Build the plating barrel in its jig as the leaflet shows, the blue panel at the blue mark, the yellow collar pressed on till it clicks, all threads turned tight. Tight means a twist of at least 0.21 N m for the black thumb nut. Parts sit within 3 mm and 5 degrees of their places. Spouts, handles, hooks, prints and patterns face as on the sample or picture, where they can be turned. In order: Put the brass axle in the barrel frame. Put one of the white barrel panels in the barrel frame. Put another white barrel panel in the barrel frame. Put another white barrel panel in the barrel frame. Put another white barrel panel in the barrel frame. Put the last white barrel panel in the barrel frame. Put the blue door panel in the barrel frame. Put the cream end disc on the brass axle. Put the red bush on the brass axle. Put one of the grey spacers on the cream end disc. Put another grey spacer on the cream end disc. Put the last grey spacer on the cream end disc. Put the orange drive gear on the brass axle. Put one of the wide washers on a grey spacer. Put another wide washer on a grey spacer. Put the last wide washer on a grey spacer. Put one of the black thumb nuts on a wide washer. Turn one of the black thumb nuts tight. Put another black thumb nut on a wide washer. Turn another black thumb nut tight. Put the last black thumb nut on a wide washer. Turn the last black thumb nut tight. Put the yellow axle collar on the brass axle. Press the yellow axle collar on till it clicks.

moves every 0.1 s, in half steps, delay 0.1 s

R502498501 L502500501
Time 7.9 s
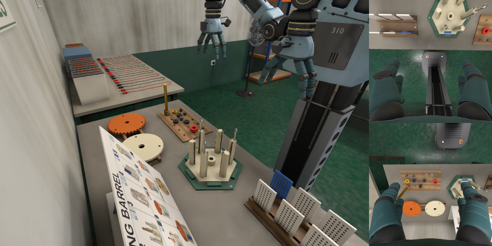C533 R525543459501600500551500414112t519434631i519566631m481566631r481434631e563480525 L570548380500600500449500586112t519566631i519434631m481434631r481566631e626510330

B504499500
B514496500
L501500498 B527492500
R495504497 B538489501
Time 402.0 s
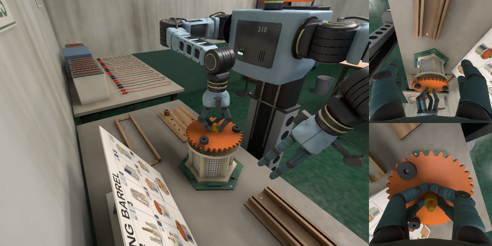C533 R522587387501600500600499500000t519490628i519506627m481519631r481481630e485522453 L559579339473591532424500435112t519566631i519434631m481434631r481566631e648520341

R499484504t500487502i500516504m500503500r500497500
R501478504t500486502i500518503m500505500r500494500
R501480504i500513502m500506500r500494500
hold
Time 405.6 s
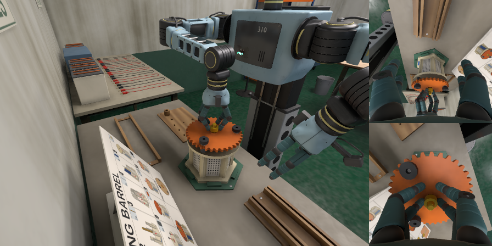C533 R522585387500600500600500500018t519483631i519517631m481520631r481481632e485521454 L559579339473591532424500435112t519566631i519434631m481434631r481566631e648520341

R501508502m500493498r500507498
R501508502
Rm500492498
hold
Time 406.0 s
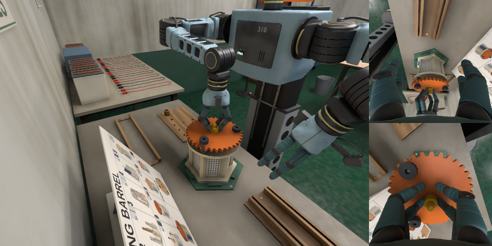C533 R522587387500600500600500500018t519483631i519517631m481520631r481481632e485522454 L559579339473591532424500435112t519566631i519434631m481434631r481566631e648520341

Rr500508497
Rm500491497
Rt500493500i500506500m500497498r500502498
Rm500498498r500501498
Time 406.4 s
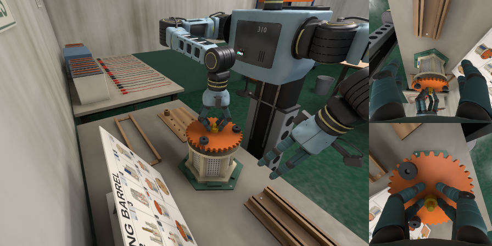C533 R522587387500600500600500500024t519480631i519520631m481520631r481480631e485522454 L559579339473591532424500435112t519566631i519434631m481434631r481566631e648520341

Rt500495500m500499498r500501498
Rr500500498
Rm500500499r500500499
R499492502
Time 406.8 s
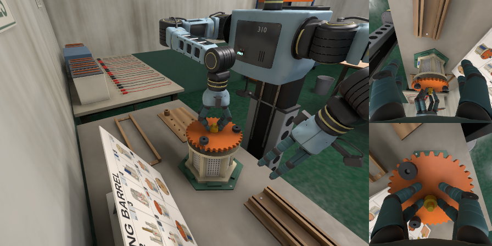C533 R522587387500600500600500500030t519477631i519523631m481520630r481479629e485522454 L559579339473591532424500435112t519566631i519434631m481434631r481566631e648520341

R499484504m500501500r500499500
R499478504r500499501
R501478504m500502501r500498501
R501484502m500502501
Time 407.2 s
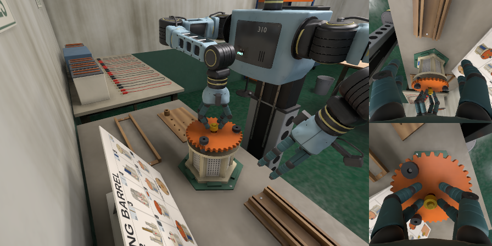C533 R522584387500600499600500500030t519477631i519523631m481521630r481478630e484521454 L559579339473591532424500435112t519566631i519434631m481434631r481566631e648520341

Rm500502501
Rr500499501
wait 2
Rt500505500i500496500m500496500r500505500
hold
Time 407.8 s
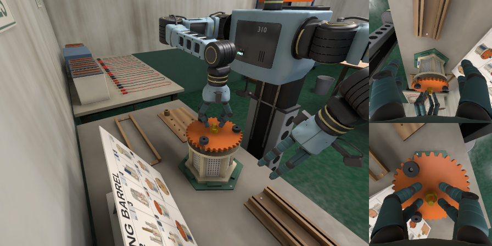C533 R522583387500600500600500500030t519477631i519523631m481523631r481477631e485520454 L559579339473591532424500435112t519566631i519434631m481434631r481566631e648520341

Rt500505500i500496500m500496500r500505500
Rt500505500i500496500m500496500r500505500
R499498504500502500500i500496500m500496500r500504500
Rt500501500i500499500m500499500r500502500
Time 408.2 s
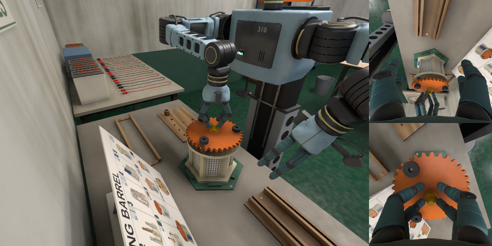C533 R522583387500600500600500500017t519484631i519518631m481517631r481483631e485520454 L559579339473591532424500435112t519566631i519434631m481434631r481566631e648520341

Rt500504499i500494498m500494498r500507498
Rt500501500i500498500m500498500r500501500
R501500502500498500500t500503499i500496499m500496499r500504499
Rt500499501i500500501m500500501r500499501
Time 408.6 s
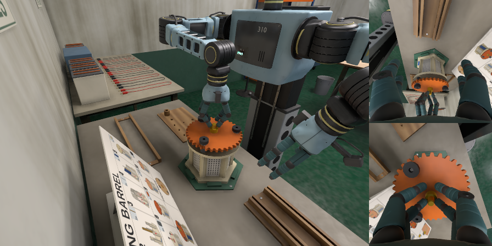C533 R522583387500600500600500499012t519486631i519515630m481516631r481486631e484520454 L559579339473591532424500435112t519566631i519434631m481434631r481566631e648520341

Ri500501501
Rm500499501
R501508502t500499500
R501516502m500499500
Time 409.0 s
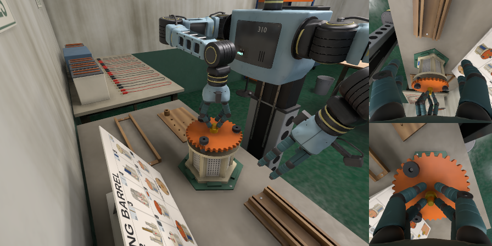C533 R522583387500600500600500500014t519485631i519515631m481515632r481485632e485520454 L559579339473591532424500435112t519566631i519434631m481434631r481566631e648520341

R501522502
R499526504
R499532504r500501499
R497538503
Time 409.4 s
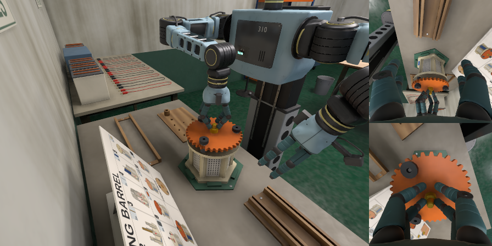C533 R522585387500600498600500500014t519485631i519515631m481515630r481483631e484521454 L559579340473591532424500435112t519566631i519434631m481434631r481566631e648520341

hold
R497532503r500504500
Rr500506500
Rt500502499i500497499m500495498r500505498
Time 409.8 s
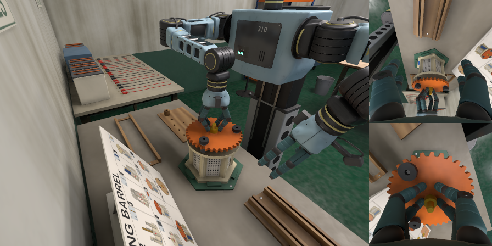C533 R522587387500600499600500500013t519485631i519515631m481519631r481481631e485522454 L559579339473591532424500435112t519566631i519434631m481434631r481566631e647520341

Rt500505498i500492497m500490497r500510497
Rt500508497i500487495m500485495r500514495
R499512502t500505498i500491497m500487496r500513496
R499504502t500496501i500504501m500495499r500505499
R499494502t500486502i500516503m500504500r500497500
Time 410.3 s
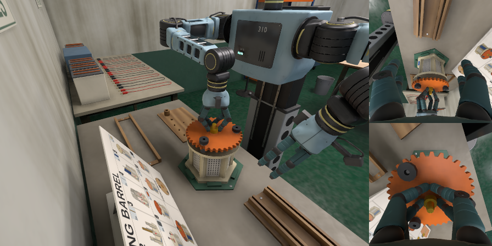C533 R522587387500600499600500500000t519490629i519506628m481518630r481481631e485522454 L559579339473591532424500435112t519566631i519434631m481434631r481566631e647520341

R499486502t500485503i500519504m500507501r500494501
R499480502m500507500r500494500
R501478504i500508501m500505500
R501486504t500498500m500502500r500498500
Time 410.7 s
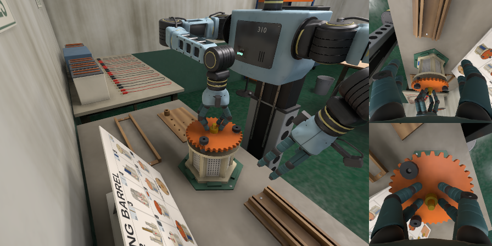C533 R522585387500600500600500500031t519476631i519524631m481525631r481475631e485521454 L559579339473591532424500435112t519566631i519434631m481434631r481566631e648520341

R501500504
R501512502
R501520502
R501516502
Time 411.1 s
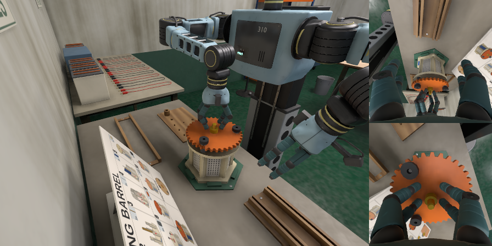C533 R522586387500600500600500500034t519475631i519525631m481525631r481475631e485522454 L559579339473591532424500435112t519566631i519434631m481434631r481566631e648520341

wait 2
R499502504
hold
R499502502
Rt500505500i500495500m500496500r500505500
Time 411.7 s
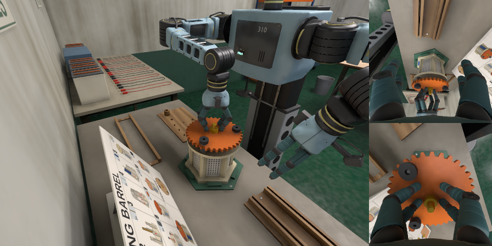C533 R522587387500600500600500500034t519475631i519525631m481525631r481475631e485522454 L559579339473591532424500435112t519566631i519434631m481434631r481566631e648520341

hold
Rt500505500m500496500r500505500
Rt500504500i500495500m500496500r500505500
Rm500496500
Rt500503499i500495499m500496499r500504499
Rm500496499r500504499
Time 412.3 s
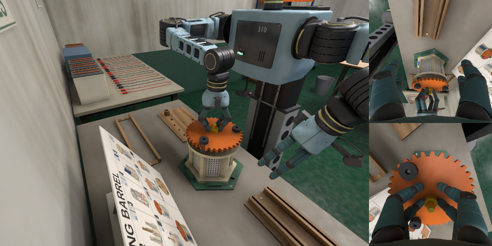C533 R522587387500600500600500500019t519482631i519518631m481520631r481481631e485522453 L559579339473591532424500435112t519566631i519434631m481434631r481566631e648520341

Rt500502499
hold
R501498504
R501494504
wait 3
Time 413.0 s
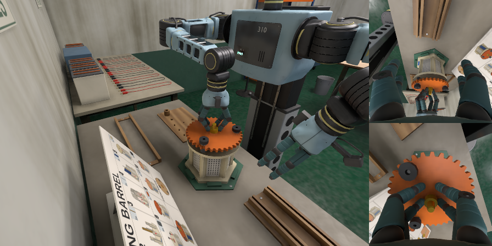C533 R522587387500600500600500500016t519483630i519516630m481520631r481481631e485522454 L559579339473591532424500435112t519566631i519434631m481434631r481566631e648520341

hold
Rt500492501i500508501m500504500r500496500
Rt500479502i500521502m500517501r500482501
Rt500471501i500530501m500526500r500473500
Rt500476500i500526500m500524500r500475500
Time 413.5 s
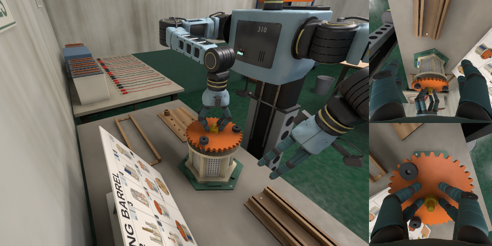C533 R522587387500600500600500500051t519465632i519532632m481533632r481468632e485522454 L559579339473591532424500435112t519566631i519434631m481434631r481566631e648520341

Rt500487499i500516499r500484499
hold
hold
R501496502
R501482502
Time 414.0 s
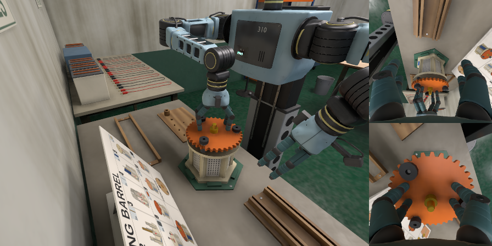C533 R522587387500600500600500500079t519452631i519547631m481548631r481453631e485522454 L559579339473591532424500435112t519566631i519434631m481434631r481566631e648520341

R501466502
R499448502
R499434504
R497418510
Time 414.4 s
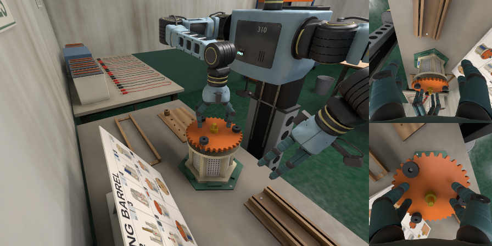C533 R522580387500600500600500500079t519452631i519548631m481548631r481452631e484519454 L559579339473591532424500435112t519566631i519434631m481434631r481566631e648520341

R491406518
R479406542
R463416563
R454438583
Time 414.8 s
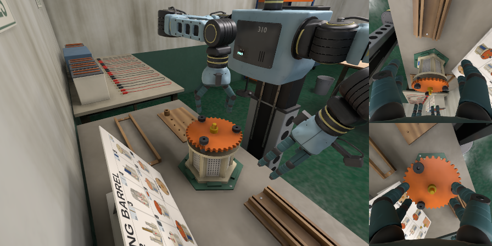C533 R520566391500600499600500500079t519452631i519548631m481548631r481452631e482512460 L559579339473591532424500435112t519566631i519434631m481434631r481566631e648520341

R450460588e463482588
R455478577e472486575
R468490558
R481496534
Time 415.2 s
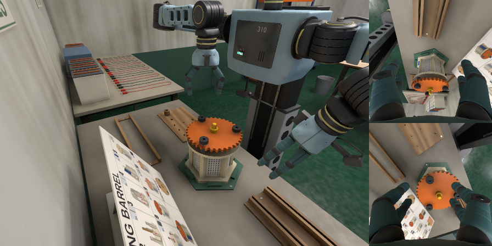C533 R512559404500600499600500500079t519452631i519548631m481548631r481452631e476509473 L559579339473591532424500435112t519566631i519434631m481434631r481566631e648520341

hold
hold
hold
hold
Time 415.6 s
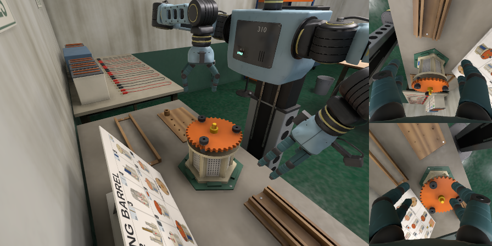C533 R511559406500600500600500500079t519452631i519548631m481548631r481452631e476509475 L559579339473591532424500435112t519566631i519434631m481434631r481566631e648520341

hold
hold
hold
hold
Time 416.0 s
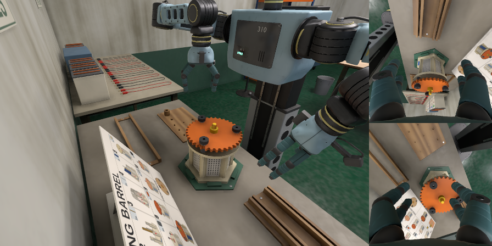C533 R510559407500600500600500500079t519452631i519548631m481548631r481452631e476509475 L559579339473591532424500435112t519566631i519434631m481434631r481566631e648520341

hold
hold
hold
hold
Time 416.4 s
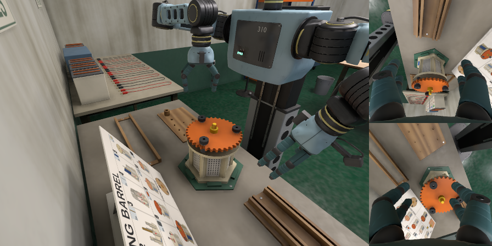C533 R511559407500600500600500500079t519452631i519548631m481548631r481452631e476509475 L559579339473591532424500435112t519566631i519434631m481434631r481566631e648520341

done
